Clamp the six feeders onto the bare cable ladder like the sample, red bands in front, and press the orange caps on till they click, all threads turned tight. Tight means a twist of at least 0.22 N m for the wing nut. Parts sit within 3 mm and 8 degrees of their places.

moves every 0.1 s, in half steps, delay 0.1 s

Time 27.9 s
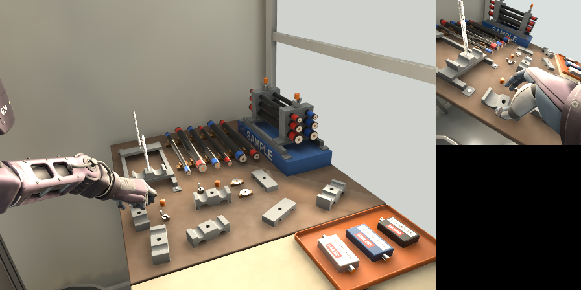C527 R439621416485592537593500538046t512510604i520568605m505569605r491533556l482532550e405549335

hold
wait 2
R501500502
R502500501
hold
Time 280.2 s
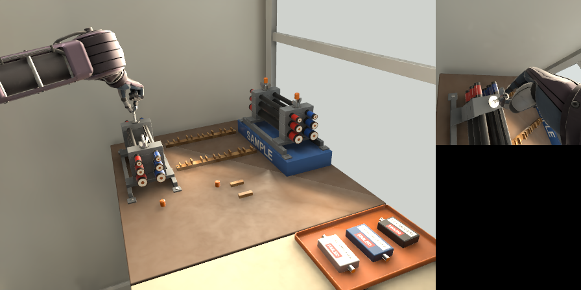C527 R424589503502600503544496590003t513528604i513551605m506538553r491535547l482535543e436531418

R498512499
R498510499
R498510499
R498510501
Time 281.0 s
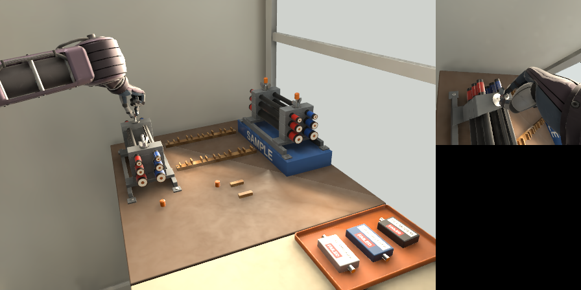C527 R424594503502600503544496590003t513528604i513551605m506538553r491535547l482535543e436534418

R498512499
R498510501
R498510501
R498510501
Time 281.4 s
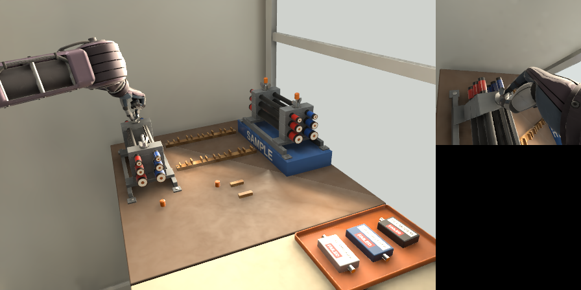C527 R424596503502600503544496590003t513528604i513551605m506538553r491535547l482535543e436536419

R498508499t500511497r500501499
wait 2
Rt500505498i501494498
Rt501500500i500499500r500499500
Rt500498500i500502500
Rt500496500i500504500
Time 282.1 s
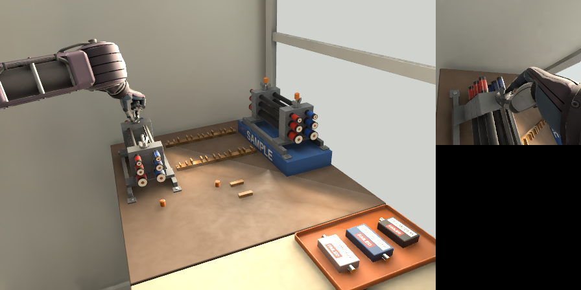C527 R424597503502600504544496590004t513528604i513552605m506538553r491536547l482535543e436537419

Rt500489500i500510500m500500502r500500501l500500501
Rt500477500i500519500m500499506r500499503l501498503
Rt500469500i500530499m500498506r500499506l500498504
Rt500474499i500526498m499499506l500499502
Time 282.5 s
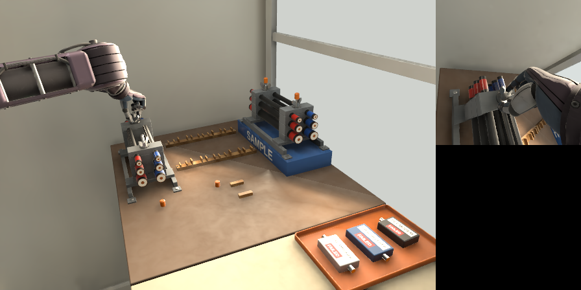C527 R424598503502600503544496590020t513517605i513562606m506537555r492535548l482535544e436537419

Rt500484498m499500504l501499502
Rt500493499i500506499r500500502l501499502
Rm500500502r500500502
hold
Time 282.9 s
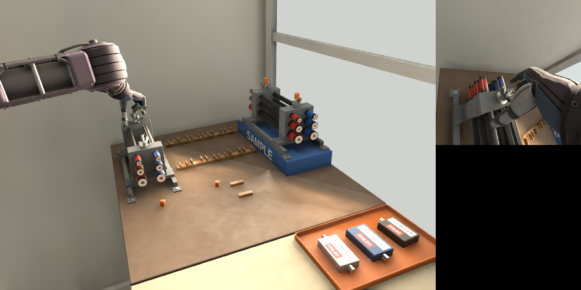C527 R424598503502600503544496590059t513491604i513588604m505536561r492534553l482533547e436537419

Rr500500502l500500501
R499496490496500501500r500500501l500500501
R503492476491500505500
R508490462487500506500l500500501e515480479
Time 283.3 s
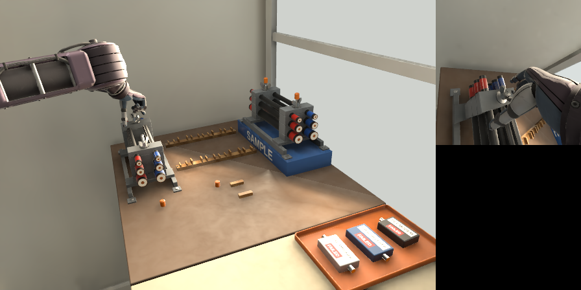C527 R424597502502600502544498590060t513490603i513589604m505536562r492534555l482532549e436537418

R509490454486500508500e517476474
R504490449483500507500
R495490447483500507500
R481490456485500506500
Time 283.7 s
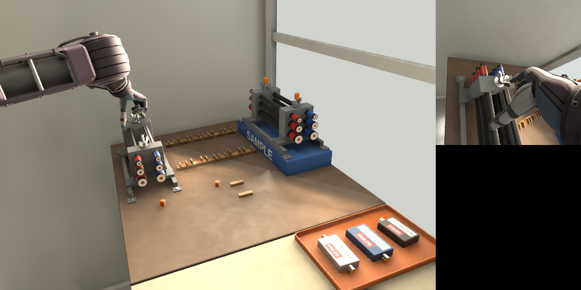C527 R426596493497600492544509590060t513490603i513589604m505536562r492534555l482532550e439533414

R467494464486500508500
R456494486484500509500
R450494508484500509500
R460494526485500506500
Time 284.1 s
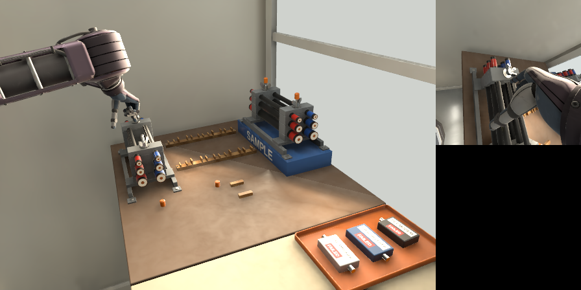C527 R420594487491598482543520588060t513490603i513589604m505536562r492534555l482532550e440530412

R475496534485500506500
R489498534489496505500
R496500530494490502500
R505500524500486500500
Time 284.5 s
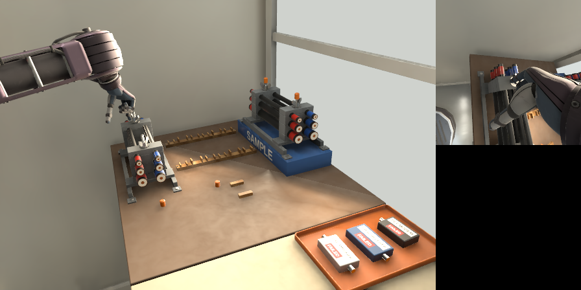C527 R415594493488596474540529587060t513490603i513589604m505536562r492534555l482532550e434531420

R512500519500484500500
R520500519500484500500
R525502516502482499500i501506498e501520502
R529502508502484499500i500507498e507520494
